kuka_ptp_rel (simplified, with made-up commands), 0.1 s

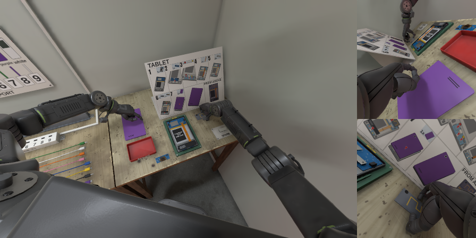R joints 45 7 -53 53 39 -43 0, 627 -16 -2, 2 2 -100, 83 55 3, 22, tips 13 15 91, 14 63 92, 6 37 57, -8 34 51, -18 34 46. L joints 45 68 -71 84 113 -42 -63, 475 351 40, -2 -2 -100, -56 83 0, 0, tips 27 -65 80, 24 -92 102, 4 -34 54, -8 -32 50, -19 -31 46. Torso joints 781. Base. Head 13 54. Camera 124 18 641, 57 13 -81, 22 -97 0

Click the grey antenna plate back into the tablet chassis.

R: PTP_REL {A1 -0.25, A2 0.54, A3 0.03, A4 3.01, A5 -1.28, A6 -1.96, A7 2.00}
R: GRIP(7.1)
L: PTP_REL {A1 -0.01, A2 0.06, A3 -0.01, A4 0.10, A5 -0.02, A6 0.05, A7 0.04}
